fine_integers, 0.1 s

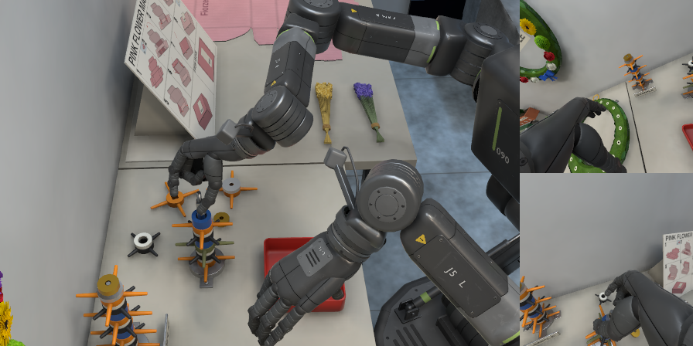R 667 -136 194, 45 23 -86, 48 -88 1, 29, tips 15 16 124, 15 77 126, 7 43 74, -10 40 65, -21 40 60. L 599 147 239, 0 0 -100, -100 0 0, 96, tips 15 12 123, 21 -106 124, 4 -106 125, -13 -107 122, -28 -104 102. Camera 811 560 973, -25 -65 -72, -93 37 -1
66678,-13607,19412,-28287,-7227,-7794,2923,1457,1611,12445,1522,7747,12552,664,4321,7364,-1013,3986,6548,-2118,3959,5955,59920,14734,23885,22206,-22179,-37,9600,1510,1198,12309,2107,-10565,12424,400,-10619,12530,-1252,-10690,12154,-2812,-10438,10221

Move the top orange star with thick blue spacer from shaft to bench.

64855,-13479,17155,-28580,-6426,-7709,2887,1463,1607,12446,1525,7752,12550,666,4341,7345,-1018,3987,6563,-2087,3961,5958,59950,14688,23856,22202,-22193,-60,9600,1510,1198,12309,2107,-10565,12424,400,-10619,12530,-1252,-10690,12154,-2811,-10438,10221
